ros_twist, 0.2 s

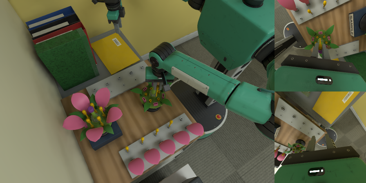R 517 -341 1086, -8 4 -100, -63 -77 2, 34. L 524 42 1047, -1 1 -100, 85 -52 -1, 13. Base. Camera 799 349 1716, -24 -43 -87, -87 50 -1

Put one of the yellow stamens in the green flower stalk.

right_twist: {linear: {x: 0.000, y: 0.000, z: 0.000}, angular: {x: 0.00, y: 0.00, z: 0.00}}
right_gripper: {position: 0.034}
left_twist: {linear: {x: 0.047, y: -0.068, z: -0.086}, angular: {x: -0.01, y: 0.01, z: 0.09}}
left_gripper: {position: 0.000}
cmd_vel: {linear: {x: 0.000, y: 0.000}, angular: {z: 0.00}}
